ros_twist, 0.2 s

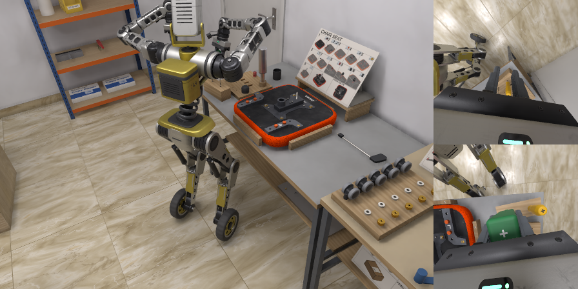R 371 72 242, -31 12 -94, 36 93 1, 42. L 318 332 331, 0 0 -100, 98 18 0, 26. Base. Camera -1185 -997 1127, 63 46 -62, 54 -84 -7

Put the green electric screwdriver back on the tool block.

right_twist: {linear: {x: 0.001, y: 0.000, z: -0.070}, angular: {x: 0.00, y: 0.00, z: 0.00}}
right_gripper: {position: 0.032}
left_twist: {linear: {x: 0.000, y: 0.000, z: 0.000}, angular: {x: 0.00, y: 0.00, z: 0.00}}
left_gripper: {position: 0.026}
cmd_vel: {linear: {x: 0.000, y: 0.000}, angular: {z: 0.00}}
